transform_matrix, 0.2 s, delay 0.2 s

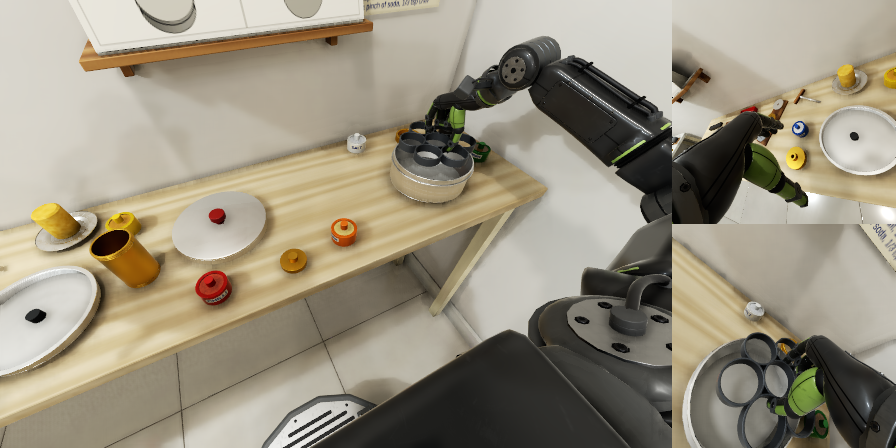R 496 -500 102, 4 0 -100, 100 1 4, 36, tips 15 12 125, 15 82 126, 6 45 63, -10 43 56, -22 42 50. L 384 424 196, 3 1 -100, -89 -46 -3, 96, tips 15 12 123, 21 -106 124, 4 -106 125, -13 -107 122, -28 -104 102. Base. Camera 91 -35 451, 59 -29 -75, -44 -90 0
right matrix: -0.009 0.999 0.044 0.496 1.000 0.009 0.002 -0.500 0.002 0.044 -0.999 0.102; gripper: 0.036; thumb: 0.015 0.012 0.125; index: 0.015 0.082 0.126; middle: 0.006 0.045 0.063; ring: -0.010 0.043 0.056; little: -0.022 0.042 0.050
left matrix: 0.458 -0.888 0.031 0.384 -0.889 -0.458 0.010 0.424 0.005 -0.032 -0.999 0.196; gripper: 0.096; thumb: 0.015 0.012 0.123; index: 0.021 -0.106 0.124; middle: 0.004 -0.106 0.125; ring: -0.013 -0.107 0.122; little: -0.028 -0.104 0.102
base: 0.000 0.000 0.000

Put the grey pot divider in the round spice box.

right matrix: -0.009 0.999 0.044 0.481 1.000 0.009 0.004 -0.485 0.004 0.044 -0.999 0.093; gripper: 0.021; thumb: 0.017 0.034 0.122; index: 0.017 0.061 0.122; middle: 0.006 0.045 0.062; ring: -0.011 0.044 0.055; little: -0.021 0.041 0.051
left matrix: 0.456 -0.889 0.032 0.383 -0.890 -0.456 0.008 0.424 0.007 -0.032 -0.999 0.196
